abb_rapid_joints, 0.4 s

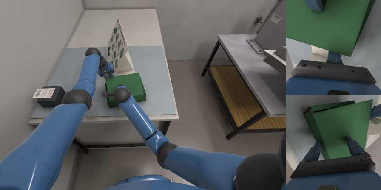R joints -33 21 91 -18 -77 117, 615 50 93, 63 5 -78, 78 6 63, 85. L joints -4 58 34 17 -84 6, 746 108 106, 11 -30 -95, -4 95 -30, 0. Torso joints 726. Base. Camera 102 -9 763, 59 -7 -80, -12 -99 0
T_ROB_R: MoveAbsJ [-32.8,20.6,91.2,-17.8,-77.1,117.0], vmax, fine, tool0;
T_ROB_R: g_MoveTo 85.1;
T_ROB_L: MoveAbsJ [-3.7,57.6,33.8,16.8,-84.1,6.5], vmax, fine, tool0;
T_ROB_L: g_MoveTo 0.0;
Set_torso [726.0];
Set_base [0.0,0.0,0.0];

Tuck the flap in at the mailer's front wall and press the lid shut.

T_ROB_R: MoveAbsJ [-31.7,21.8,89.6,-14.9,-78.2,114.0], vmax, fine, tool0;
T_ROB_R: g_MoveTo 84.5;
T_ROB_L: MoveAbsJ [-2.6,56.6,38.6,17.0,-86.0,6.4], vmax, fine, tool0;
